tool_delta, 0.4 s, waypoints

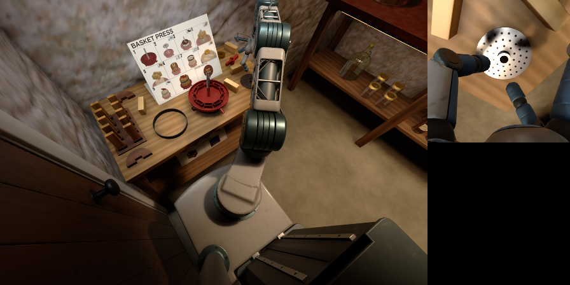R 200 632 790, 0 100 0, 89 0 45, 38, tips 0 -29 157, 124 0 138, 0 29 158, -124 0 138. Base. Camera 737, 0 88 47, 100 0 0

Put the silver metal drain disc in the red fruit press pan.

R502513554500501541501t500500501i499500501m500500500r501500501
